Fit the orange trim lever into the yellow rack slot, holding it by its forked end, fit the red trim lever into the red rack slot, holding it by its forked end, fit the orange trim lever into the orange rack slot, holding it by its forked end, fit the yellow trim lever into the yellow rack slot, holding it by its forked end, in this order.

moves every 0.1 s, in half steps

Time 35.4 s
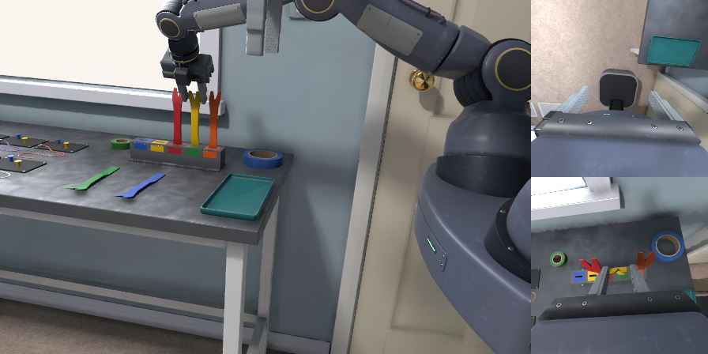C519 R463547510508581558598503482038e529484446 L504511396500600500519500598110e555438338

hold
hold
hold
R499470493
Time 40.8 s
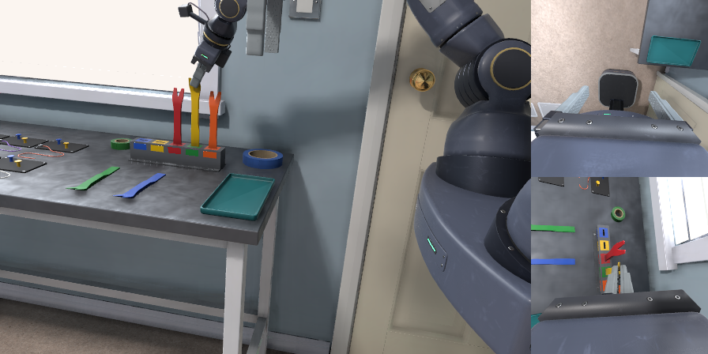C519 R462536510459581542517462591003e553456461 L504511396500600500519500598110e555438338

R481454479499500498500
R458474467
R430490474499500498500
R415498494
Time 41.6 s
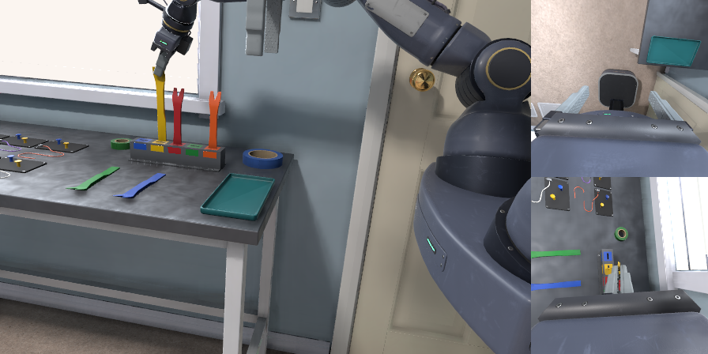C519 R439532512460582540517463591003e537477462 L504511396500600500519500598110e555438338

R489498522
hold
hold
hold
R503500500
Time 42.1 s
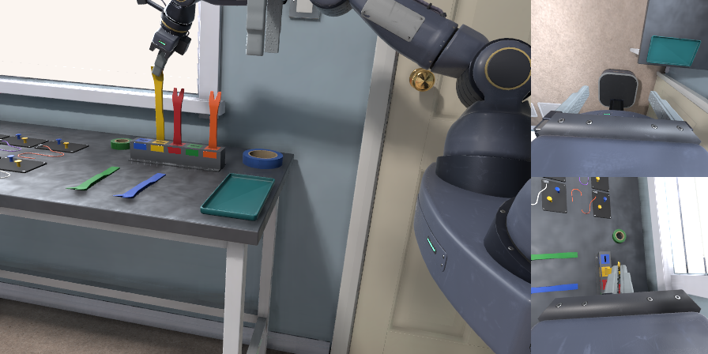C519 R438532514460582541517463591003e536481463 L504511396500600500519500598110e555438338

R503504503
R504506502
R502504499
R503506497
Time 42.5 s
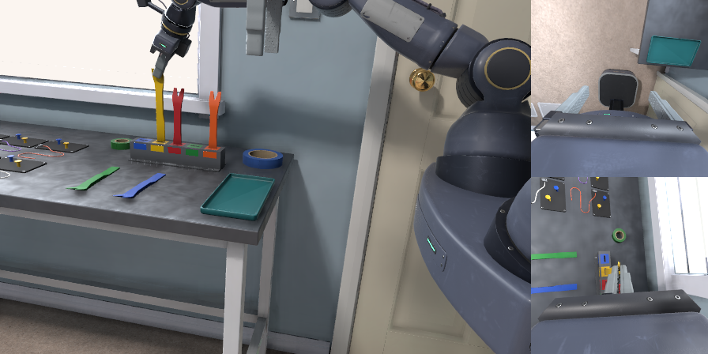C519 R438534515460582541517463591003e536482464 L504511396500600500519500598110e555438338

R503510497
hold
hold
hold
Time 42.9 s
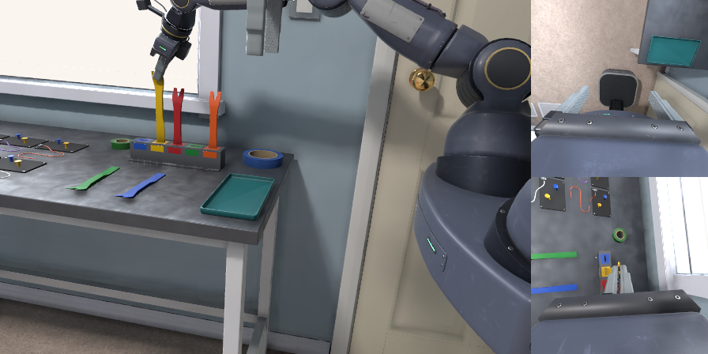C519 R438535515460582541517463591003e536482464 L504511396500600500519500598110e555438338

R502516499
R502532499
R503542497
R503538497
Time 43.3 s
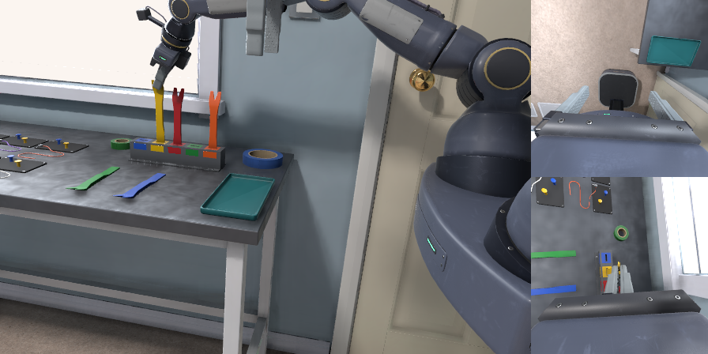C519 R438542515460582541517463591003e535483464 L504511396500600500519500598110e555438338

R503530497
R502518499498500501535
R502506499
hold
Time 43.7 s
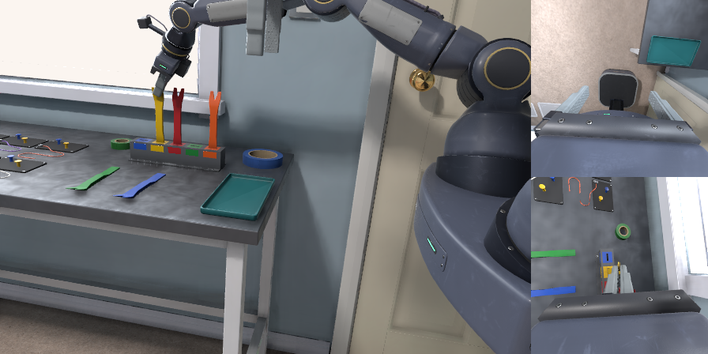C519 R438545515459582540517464592003e535484464 L504511396500600500519500598110e555438338

R503500497
hold
hold
hold
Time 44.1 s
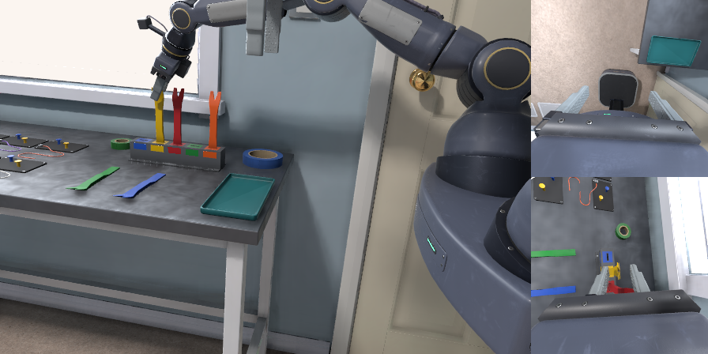C519 R438545515460582540517464592038e535484464 L504511396500600500519500598110e555438338

hold
hold
hold
R507480487
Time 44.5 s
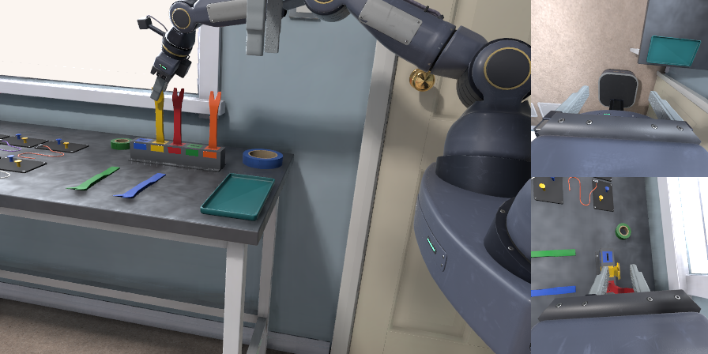C519 R438545515460582540517464592038e535484464 L504511396500600500519500598110e555438338

R514460476502500499506
R524438463
R533434452500500500534
R551446446
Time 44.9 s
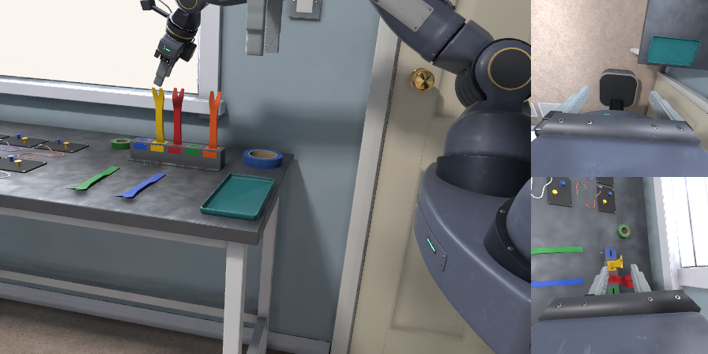C519 R443534507459582540517463591048e540472460 L504511396500600500519500598110e555438338

R566466442500500500540
R574478442500500500540
R570480443500500500540
R557484456499500498526
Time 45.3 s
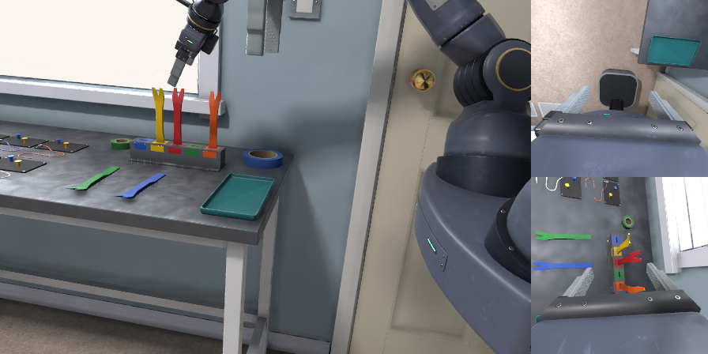C519 R457529495459582540517463591105e552455454 L504511396500600500519500598110e555438338

R539488469
R521494485
hold
hold
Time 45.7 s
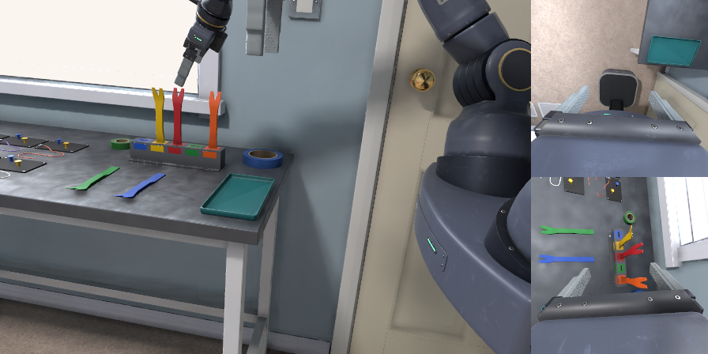C519 R461528493460582540517464592110e556451452 L504511396500600500519500598110e555438338

hold
hold
hold
hold
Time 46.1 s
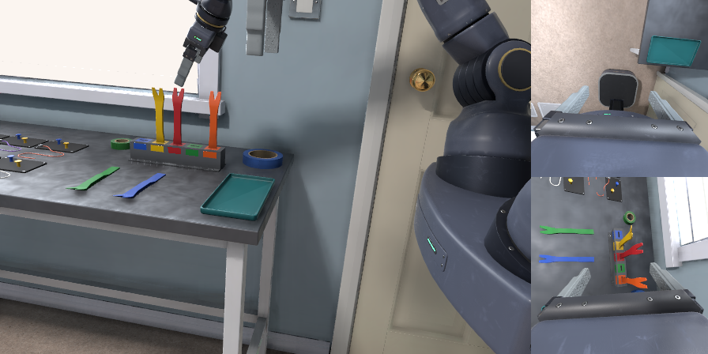C519 R461528493460582540517464592110e556451453 L504511396500600500519500598110e555438338

hold
hold
hold
hold
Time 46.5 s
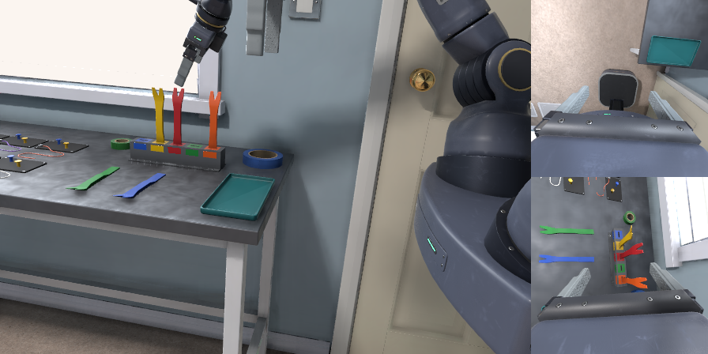C519 R461528493460582540517464592110e556451453 L504511396500600500519500598110e555438338

done
